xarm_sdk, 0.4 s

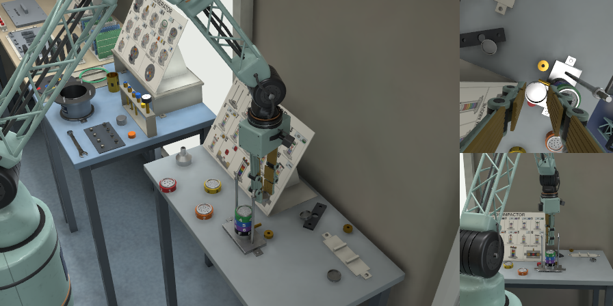R 687 -225 1003, 1 -2 -100, -97 -26 -1, 37. Camera 6 -1200 2047, 40 68 -61, 86 -51 0
arm.set_servo_cartesian([687.3, -225.1, 1002.9, -179.6, -1.1, -74.9])
arm.set_gripper_position(178)

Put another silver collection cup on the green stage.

arm.set_servo_cartesian([633.4, -224.3, 1003.1, -180.0, 0.0, -74.9])
arm.set_gripper_position(156)
